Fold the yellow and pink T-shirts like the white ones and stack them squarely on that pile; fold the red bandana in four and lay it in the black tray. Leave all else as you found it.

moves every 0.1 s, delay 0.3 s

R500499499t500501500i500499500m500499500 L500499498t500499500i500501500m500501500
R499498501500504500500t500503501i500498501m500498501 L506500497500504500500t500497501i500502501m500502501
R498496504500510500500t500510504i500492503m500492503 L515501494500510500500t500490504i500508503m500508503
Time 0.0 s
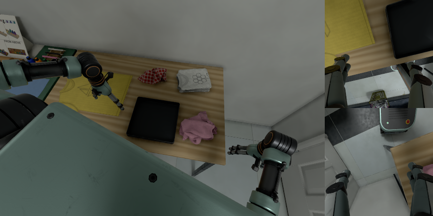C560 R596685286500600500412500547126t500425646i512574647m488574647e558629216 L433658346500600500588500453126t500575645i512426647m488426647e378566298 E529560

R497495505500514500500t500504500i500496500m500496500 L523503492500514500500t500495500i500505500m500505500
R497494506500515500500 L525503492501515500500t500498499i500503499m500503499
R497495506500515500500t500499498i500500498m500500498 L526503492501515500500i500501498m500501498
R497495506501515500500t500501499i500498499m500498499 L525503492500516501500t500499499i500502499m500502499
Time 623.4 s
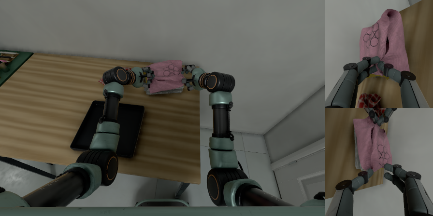C554 R524626382464557574492419558024t500479646i512520646m488520647e545624265 L483636391551559563508570429000t500505642i512494644m488491644e450618276 E500554

L500492503500499501500
L500490505
L500490505501499501500
L500492506501498501500
L500492506
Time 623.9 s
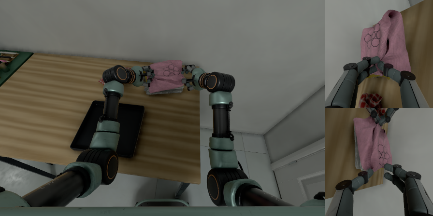C554 R524626382464557574492419558024t500479646i512520646m488520647e545624265 L483635392550559563508570429000t500505642i512494644m488491645e451617277 E500554

L500493506
L499494507501499501500
L499495507501498501500
L500495507
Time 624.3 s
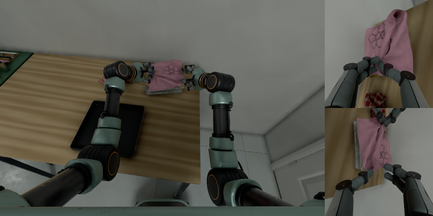C554 R524626382464557574492419558024t500479646i512520646m488520647e545624265 L483632394549559565508570429000t500505642i512494644m488491645e452615279 E500554

L500495508501499501500
L500496509501499501500
L500496509
L499497508500499501500
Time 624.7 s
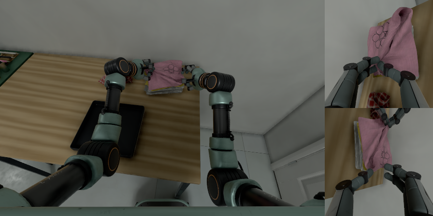C554 R524626382464557574492419558024t500479646i512520646m488520647e545624265 L483630398547559566509571430000t500505642i512494644m488491645e452613282 E500554

L499497505
L500498501501499500500
hold
hold
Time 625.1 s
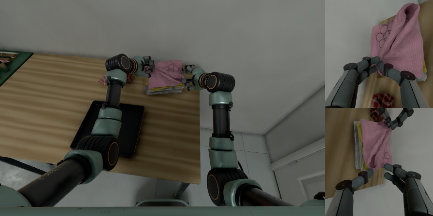C554 R524626382464557574492419558024t500479646i512520646m488520647e545624265 L483629402545559567509572431000t500505642i512494644m488491645e451610285 E500554

hold
hold
L500501502
L500502506
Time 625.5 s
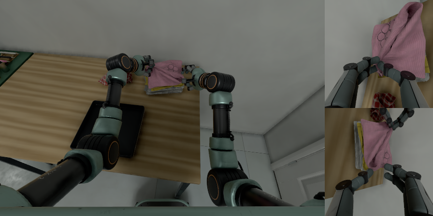C554 R524626382464557574492419558024t500479646i512520646m488520647e545624265 L483628403545559568509572431000t500505642i512494644m488491645e452610285 E500554

L500502508
L500502508500499501500
L500503506
L501503506
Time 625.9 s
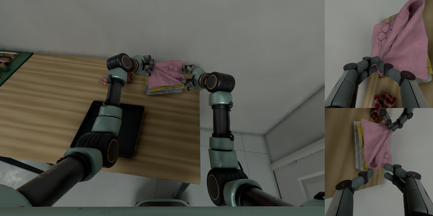C554 R524626382464557574492419558024t500479646i512520646m488520647e545624265 L483629404545559567509572431000t500505642i512494644m488491645e451609286 E500554

L501503506
L500504506
L500504506500499501500
L500504506
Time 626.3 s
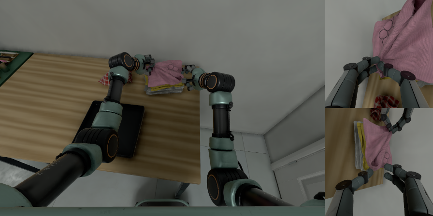C554 R524626382464557574492419558024t500479646i512520646m488520647e545624265 L483631408544559568509572431000t500505642i512494644m488491645e451607289 E500554

L501505505
L500505505
L500504505500499501500
L501504505
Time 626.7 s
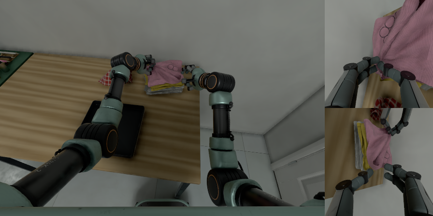C554 R524626382464557574492419558024t500479646i512520646m488520647e545624265 L483634411543560568509572431000t500505642i512494644m488491645e451604291 E500554

L501502503
hold
hold
hold
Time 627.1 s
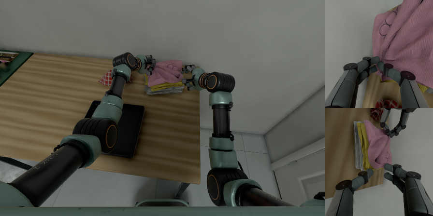C554 R524626382464557574492419558024t500479646i512520646m488520647e545624265 L483636413542560568509572431000t500505642i512494644m488491644e451601294 E500554

L500499498
hold
L500501498
L500506498
L500509497
L500507497
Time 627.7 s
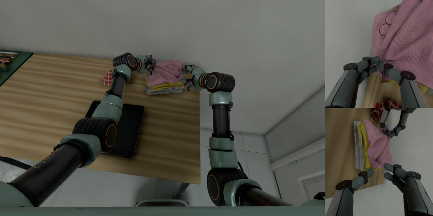C554 R524626382464557574492419558024t500479646i512520646m488520647e545624265 L483636414542560568509572431000t500505642i512494644m488492644e451601294 E500554

L500505496
L500501495500501499500
L500499494
L500497492
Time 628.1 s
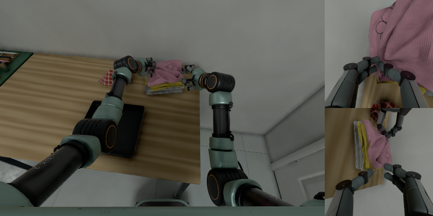C554 R524626382464557574492419558024t500479646i512520646m488520647e545624265 L483640413542560568509572431000t500505642i512494644m488491644e451602294 E500554

L500498490
L500497489
L500497490
L500497490500501499500
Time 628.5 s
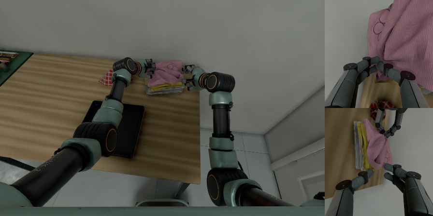C554 R524626382464557574492419558024t500479646i512520646m488520647e545624265 L483640411543560568509572431000t500505642i512494644m488491644e451604292 E500554

L500497490
L499497490
L500498491
L500498491
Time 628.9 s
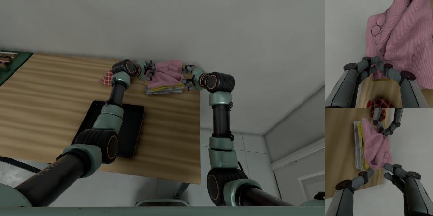C554 R524626382464557574492419558024t500479646i512520646m488520647e545624265 L483639407544560567509572431000t500505642i512494644m488491644e451608288 E500554

L500498491
L499498490
L499498491
L500498491500501499500
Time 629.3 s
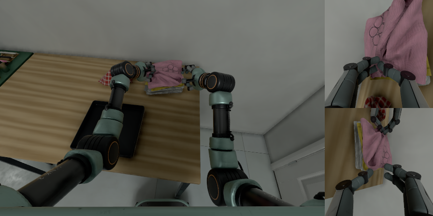C554 R524626382464557574492419558024t500479646i512520646m488520647e545624265 L483638403544559567509572431000t500505642i512494644m488491644e452610285 E500554

L500498491
L499498491
L499499492
hold
